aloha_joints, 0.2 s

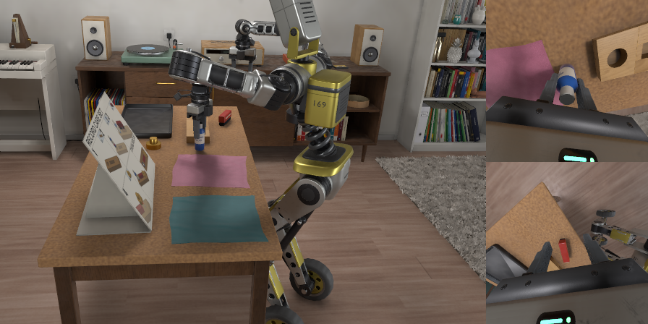R joints 122 58 -109 107 -72 94 -57, 410 -270 189, 0 0 -100, -97 -23 0, 61. L joints 119 48 -125 127 -82 69 -105, 346 182 72, 1 0 -100, 6 -100 0, 34. Torso joints 335. Base. Camera -498 1539 691, 40 -82 -42, -89 -46 5
[2.079, 0.834, -2.181, 2.216, -1.430, 1.203, -1.829, 0.31, 2.130, 1.017, -1.906, 1.870, -1.255, 1.632, -0.987, 0.55, 0.335, 0.000, 0.000, 0.000]

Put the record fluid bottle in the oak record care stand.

[2.106, 0.777, -2.114, 2.157, -1.337, 1.250, -1.842, 0.22, 2.129, 1.017, -1.907, 1.869, -1.255, 1.632, -0.989, 0.55, 0.335, 0.000, 0.000, 0.000]
